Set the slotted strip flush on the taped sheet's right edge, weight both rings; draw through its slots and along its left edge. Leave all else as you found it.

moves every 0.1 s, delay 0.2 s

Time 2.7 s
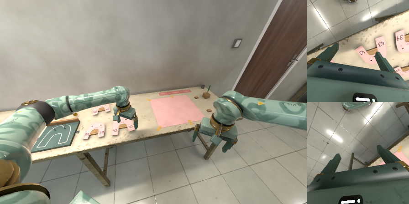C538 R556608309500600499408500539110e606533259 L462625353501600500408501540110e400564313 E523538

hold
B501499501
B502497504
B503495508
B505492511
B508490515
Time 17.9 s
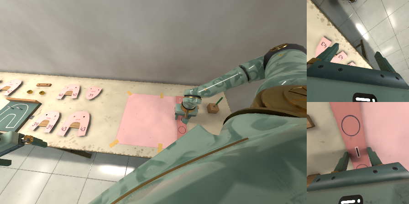C555 R542649320499600500400499510056e599548321 L373618269501600501416501446110e371557196 E467554

R500502500
hold
hold
R500485500
R500470500
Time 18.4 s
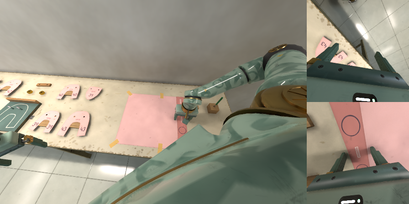C555 R542650320499600500400499510073e599549321 L373618269501600501416501446110e371557196 E467554

R501463499
R501465499
R500478499
hold
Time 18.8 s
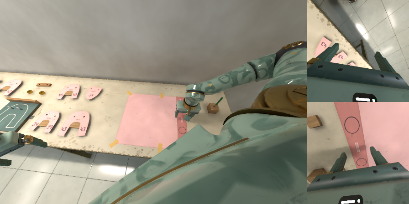C555 R542640320499600500400499510073e604545318 L373618269501600501416501446110e371557196 E467554

hold
hold
B500500499
B498498491
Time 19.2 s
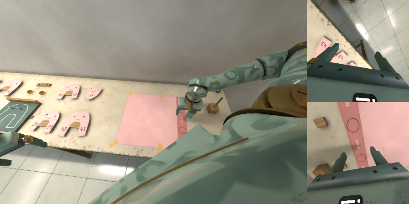C555 R542634320499600500400499510073e606543315 L373618269501600501416501446110e371557196 E467554

B493494475
B489491459
B485489446
B483487439
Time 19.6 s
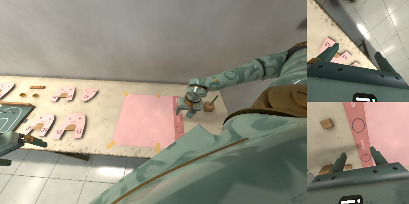C555 R543634320500600500400500510073e604543317 L373619269501600501416501446110e372557194 E467554

B483486436
B484487438
B485489445
B488491458
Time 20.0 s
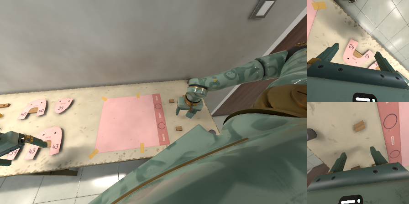C555 R542634320499600500400499510073e602543318 L373618269501600501416501446110e371557193 E467554

B493494473
hold
hold
hold
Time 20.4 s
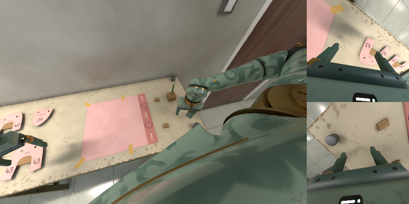C555 R542634320499600500400499510073e605543316 L373618269500600501416501446110e371557196 E467554

hold
hold
hold
hold
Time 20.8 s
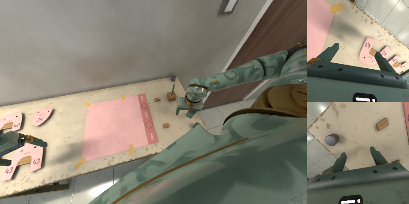C555 R542634320499600500400499510073e606543316 L373618269501600501416501446110e371557196 E467554

hold
hold
R512500492496494500485
R524501483492488499500
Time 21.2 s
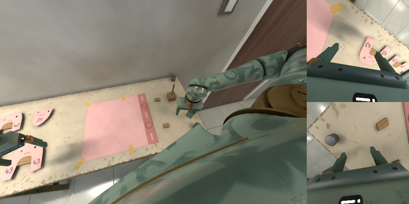C555 R542634320499600500400499510073e606543316 L373618269501600501416501446110e371557196 E467554

R533501477488484498500
R538501474486482498500
R533501477488484499500
R526500482491488499500
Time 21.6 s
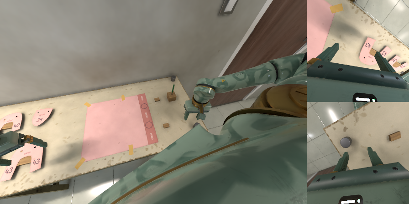C555 R551634314502599489400501494058e611542309 L373618269501600501416501446110e371557196 E467554

R514500490495493499500
R504500497
hold
hold
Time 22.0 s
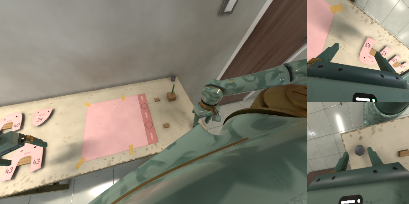C555 R562635306505597476403499475058e616540302 L373618269501600501416501446110e371557196 E467554

R498514500
R497529500500500499500
R498531501
R499524500
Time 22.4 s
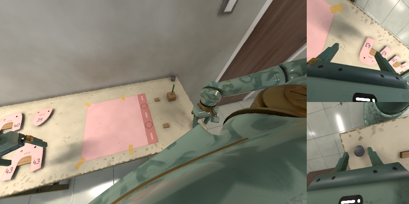C555 R562637306506597476403500475058e615540304 L373618269501600501416501446110e371557196 E467554

R500513499
hold
hold
R500500500500500500465
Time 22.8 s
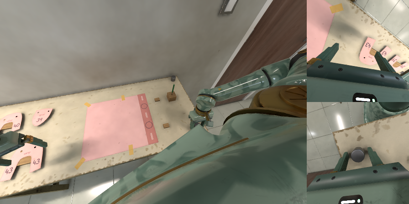C555 R561648306507597476403501475058e609544311 L373618269501600501416501446110e371557196 E467554

hold
hold
hold
hold
hold
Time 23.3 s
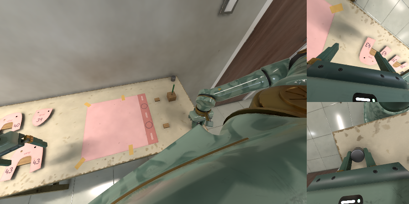C555 R561648306507597476403500475035e609544311 L373618269501600501416501446110e371557196 E467554

R492490500
R480481501
R465482502
R454487503
R449491504
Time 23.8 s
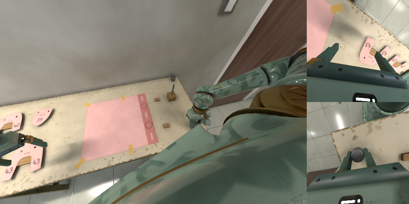C555 R557644307507597476403501475035e609544312 L373618269501600501416501446110e371557196 E467554

R448495503
R447497503500501501500
R447498502
R448500503500500501500
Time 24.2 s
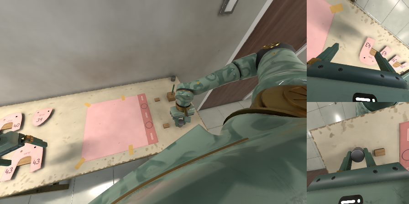C555 R536641308507597476403501475035e594549325 L373618269501600501416501446110e371557196 E467554

R448501503
R449503503
R451505503500500501500
R457505503
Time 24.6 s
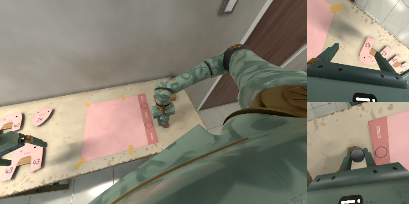C555 R510641310507597476403501476035e573555335 L373618269501600501416501446110e371557196 E467554

R468504502
R483502501
hold
hold
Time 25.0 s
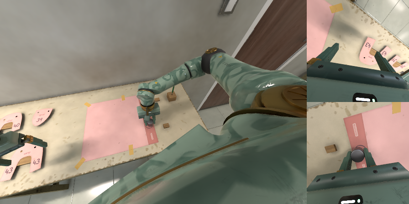C555 R494643311506597475403500476035e555560337 L373618269501600501416501446110e372557196 E467554

R501499500
R500500500
R500504500
R500508499
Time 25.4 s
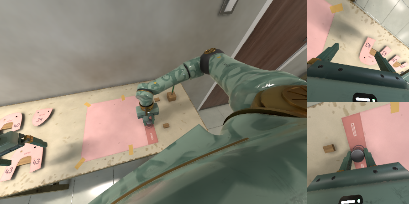C555 R492644311506597476403500476035e554560337 L373618269501600501416501446110e371557196 E467554

R500508499
R500506500500500500519
R500503500
hold
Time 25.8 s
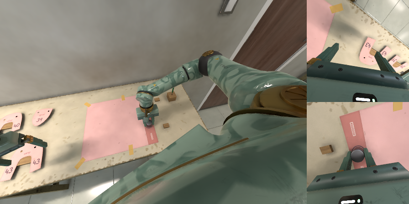C555 R492647311506597476403500476035e553562336 L373618269501600501416501446110e371557196 E467554

hold
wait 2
R501483499
R501465501501500500504
R505455511503500501500
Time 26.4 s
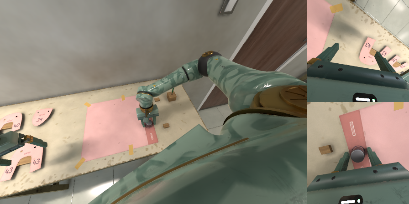C555 R492647310506597476403500476054e553562336 L373618269501600501416501446110e372557196 E467554

R511452522505500501500
R516452533507500502500
R519455541509500502500
R521460546510500502500
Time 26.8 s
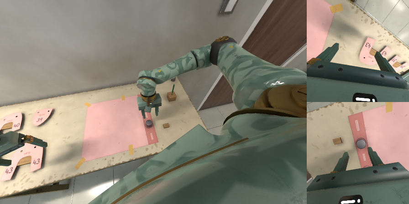C555 R495630316505598480403500476058e559551339 L373618269501600501416501446110e372557196 E467554

R522464549511500502500
R525474553511500502500
R526485557511500502500
R527493559511500502500
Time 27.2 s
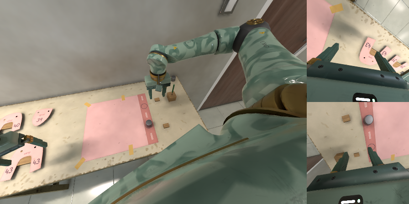C555 R504610338500600497403499476058e573538337 L373618269501600501416501446110e371557196 E467554

R528498560511500502500
R529500560511500502500
R528502559510500502500
R527508558511500502500
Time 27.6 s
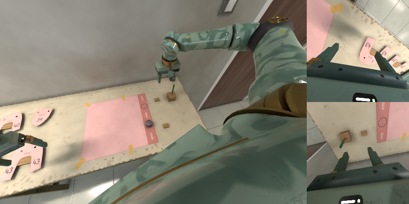C555 R516608364496599513403500475058e584536332 L373618269501600501416501446110e371557196 E467554

R526517556512500503500
R525527554512500503500
R523535549511500502500
R521539545511500502500e488517505
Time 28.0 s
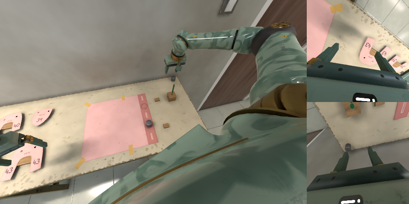C555 R528613389492596528403499475058e587539330 L373618269501600501416501446110e371557196 E467554

R520539543511500502500
R517532535509500502500
R513525526507500502500
R507514514505500501500
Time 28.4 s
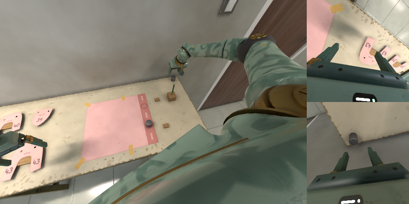C555 R536628407490591540403500475058e582546332 L373618269501600501416501446110e371557196 E467554

hold
hold
R500500500
hold
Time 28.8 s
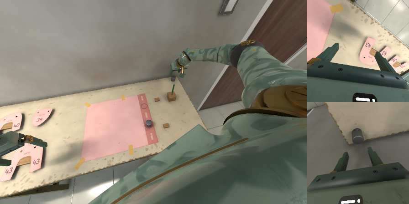C555 R539634414488588546403500475058e579551333 L373618269501600501416501446110e371557196 E467554

R500501500
R497508496
R495516493
R497524495
R499527498
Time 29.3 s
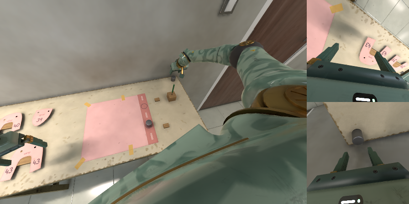C555 R539636413488588546403500475058e578552333 L373618269501600501416501446110e371557196 E467554

R500524499
R501517499
R500508499
hold
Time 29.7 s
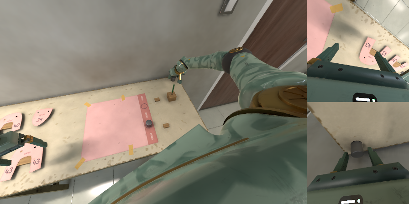C555 R538647412488588546403500475058e574558333 L373618269501600501416501446110e371557196 E467554

R500499500
R501499500500500500465
hold
hold
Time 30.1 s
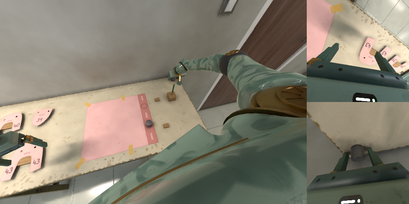C555 R538649412488588546403500475058e573560333 L373618269501600501416501446110e371557196 E467554

hold
hold
hold
R490491499
R478482499
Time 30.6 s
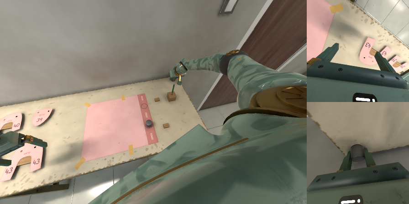C555 R538649412488588546403500475035e573560333 L373618269501600501416501446110e371557196 E467554

R464482499
R452487497
R447490495
R448492492
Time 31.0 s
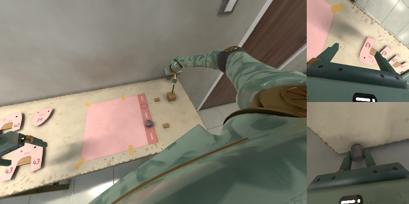C555 R526644411488588546403500475035e570557335 L373618269501600501416501446110e371557196 E467554

R449493488
R451495483
R452496477
R455498472
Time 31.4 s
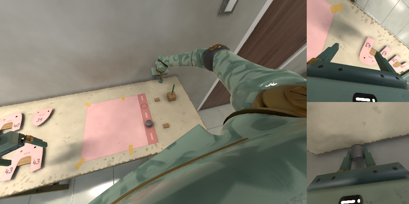C555 R503641407488588546403500475035e557557338 L373618269501600501416501446110e371557196 E467554

R463499464
R471499457
R482498452
R490499447
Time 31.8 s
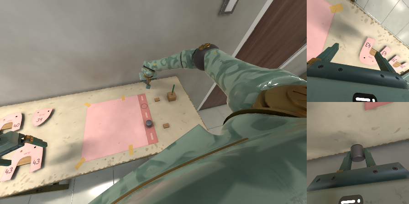C555 R486641396488588547403500475035e548556338 L373618269501600501416501446110e372557196 E467554

R497499448
R500500447
R502503447
R503507448
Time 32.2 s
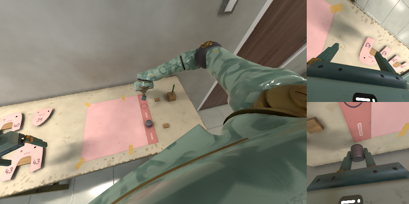C555 R481640371488588547403500475035e549554339 L373618269501600501416501446110e371557196 E467554

R503510457e489498500
R502510466e480489502
R502506482e485490502
Re495495501
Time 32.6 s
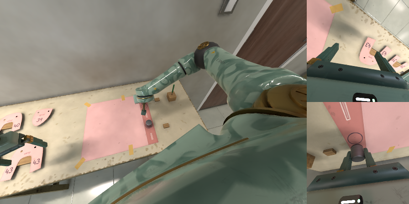C555 R482643352488588547403500475035e548555339 L373618269501600501416501446110e371557196 E467554

hold
hold
hold
hold
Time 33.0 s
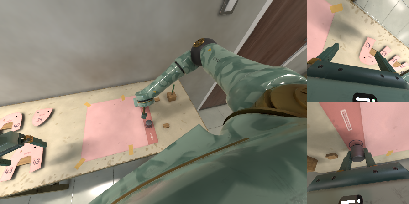C555 R482645347488588546403500475035e544552339 L373618269501600501416501446110e371557196 E467554

R501503499e498500500
R502507499e496499500
R501507500e495500499
R500506500500500500519e496501499
Re497501500
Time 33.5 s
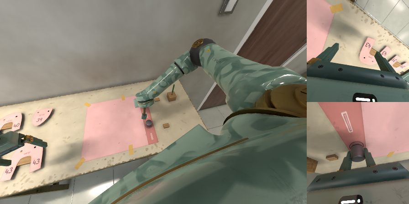C555 R483647347488588546403500475035e543552339 L373618269501600501416501446110e371557196 E467554

R501500499
hold
hold
hold
